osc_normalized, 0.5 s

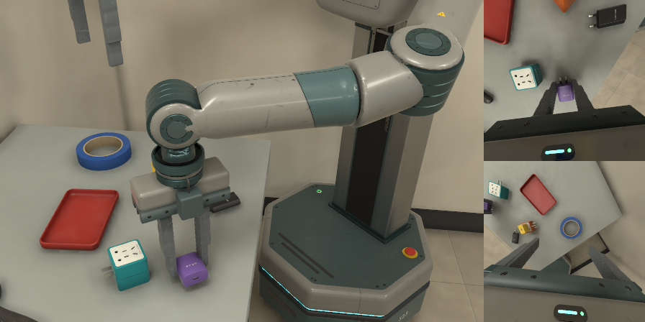R 711 -77 252, 0 0 -100, 0 -100 0, 128. L 769 287 31, 0 0 -100, -98 22 0, 39. Camera 1036 767 588, -51 -65 -56, -79 61 0

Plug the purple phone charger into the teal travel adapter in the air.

[-0.026, 0.040, -0.009, 0.001, -0.060, 0.007, -0.47, -0.136, -0.131, 0.338, -0.012, 0.082, 0.485, 0.55]
